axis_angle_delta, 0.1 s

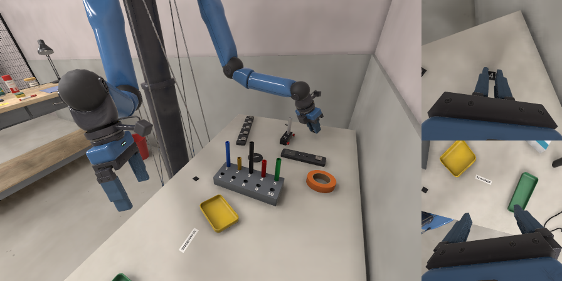R 490 -401 190, 24 2 -97, 73 -66 17, 94. L 570 382 40, 24 44 -87, 95 -31 10, 17. Base. Camera 853 -452 486, -67 53 -52, 66 75 -9

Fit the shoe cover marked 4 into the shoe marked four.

right position: 0.0 0.0 0.0
left position: -0.9 -0.6 2.4; rotation: 0.15 -0.98 -0.11 4.8; gripper: 0.0
base: 0.0 0.0 0.0
